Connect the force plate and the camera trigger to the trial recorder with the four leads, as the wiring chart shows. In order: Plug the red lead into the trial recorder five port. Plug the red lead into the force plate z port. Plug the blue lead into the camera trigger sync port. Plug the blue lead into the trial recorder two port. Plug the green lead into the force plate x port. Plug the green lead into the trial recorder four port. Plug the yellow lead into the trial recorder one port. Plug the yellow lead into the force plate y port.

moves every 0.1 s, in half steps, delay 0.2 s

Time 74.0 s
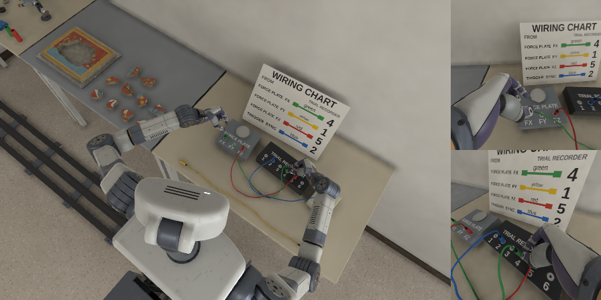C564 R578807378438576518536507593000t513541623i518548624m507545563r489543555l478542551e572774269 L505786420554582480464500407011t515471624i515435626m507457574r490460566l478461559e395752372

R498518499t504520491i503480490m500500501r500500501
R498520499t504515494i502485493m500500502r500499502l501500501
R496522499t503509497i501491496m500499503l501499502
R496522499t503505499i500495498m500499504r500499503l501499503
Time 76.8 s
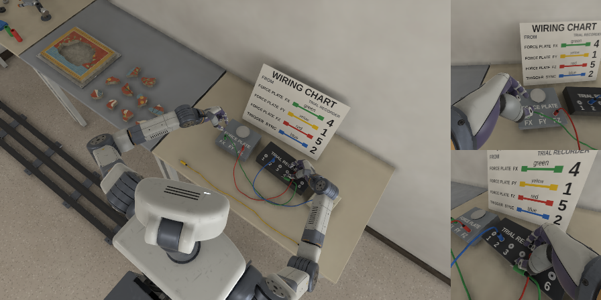C564 R578810378439577519536506593020t515524624i514574626m507544575r490540566l479539560e571775269 L505786420554582480464500407011t515471624i515435626m507457574r490460566l478461559e395752372

R497470495504500487500i501495499
R499484498i501496499
R501496498501500498500
Ri500499500
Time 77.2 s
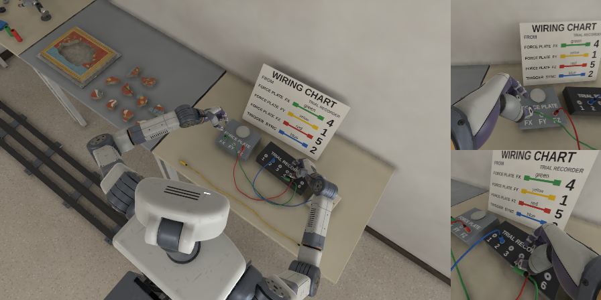C564 R578804377446582521536500593018t515524624i515571625m507544575r490540566l479539560e572775266 L505786420554582480464500407011t515471624i515435626m507457574r490460566l478461559e395752372

hold
R500498500 L501498496i500501500
R500490500 L511492483505500504500
R502478499 L525482464512500510500
R505466497 L546468436522502517500
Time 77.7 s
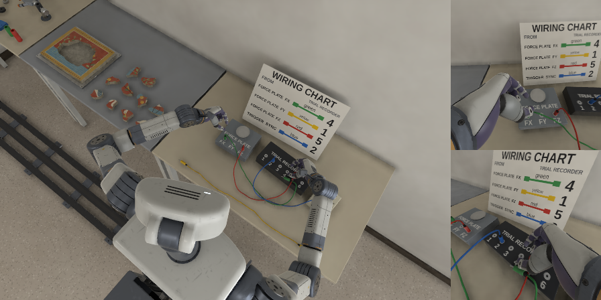C564 R578804377447582521536500593018t515524624i515570625m507544575r490540566l479539560e572775266 L505785420553582480464500407010t515471624i515435626m507457574r490460566l478461559e396752371

R510454495 L560456416529502523500
R527448487 L574454403534502527500
R546444480 L582456399536500527500
R564454473 L593468398537500530500
